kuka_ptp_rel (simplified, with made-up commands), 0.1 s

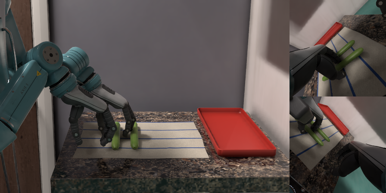R joints 18 9 -55 126 -11 -102 46, 343 -19 135, -1 0 -100, 99 12 -1, 41, tips 15 19 124, 21 75 125, 4 74 125. L joints 8 25 -36 125 -4 -83 44, 393 156 90, 3 0 -100, -100 -3 -3, 41, tips 15 -19 124, 21 -74 126, 4 -75 125. Torso joints 386. Base. Camera 435 -1015 518, 3 96 -27, 100 -3 1

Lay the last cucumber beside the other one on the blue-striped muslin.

R: GRIP(41.0)
L: PTP_REL {A1 0.00, A2 0.00, A3 0.00, A4 0.05, A5 0.00, A6 -0.05, A7 0.00}
L: GRIP(41.0)
